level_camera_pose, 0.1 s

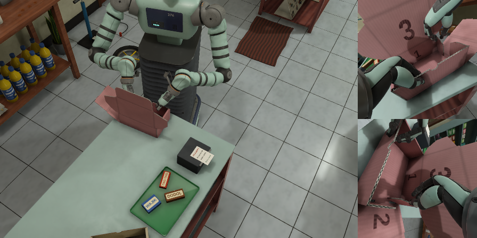R -236 1288 1026, -38 90 -22, 50 0 -87, 8, tips 13 29 104, 18 48 105, 2 50 105. L -85 1316 1049, -37 91 19, 47 1 88, 0, tips 13 -34 104, 18 -43 105, 4 -43 105. Base. Camera 2180, 1 80 59, 100 -2 0
R441822507462590478550500413008t500500500i500500500m500500500 L479829512463591519547501588000t500500500i500500500m500500500 B500500500

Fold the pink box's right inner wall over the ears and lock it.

R441814508462590479550501413027t500490500i500511500m500508500 L479830512464591520547499588000t504468480i497523487m500511494
